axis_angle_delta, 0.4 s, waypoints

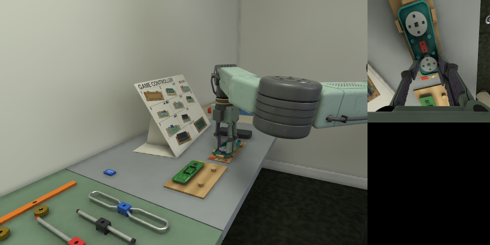R 619 -168 40, 0 1 -100, -77 64 0, 44. Base. Camera 657 561 342, 14 -95 -28, -99 -13 -4

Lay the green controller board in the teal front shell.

position: 2.6 3.3 3.2; rotation: -0.02 -0.02 1.00 2.5
base: 0.0 0.0 0.0
